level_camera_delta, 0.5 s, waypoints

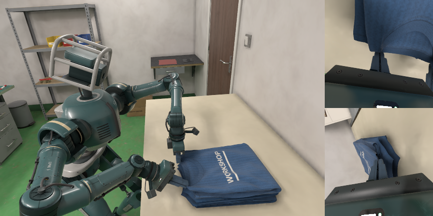R 51 599 553, 85 53 5, -53 85 -3, 2. L 39 613 706, 2 100 1, 4 1 -100, 2. Base. Camera 1467, -2 44 90, 100 6 0

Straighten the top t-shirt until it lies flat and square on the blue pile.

R500500500500500500498 L501496493500500500498 B500500500
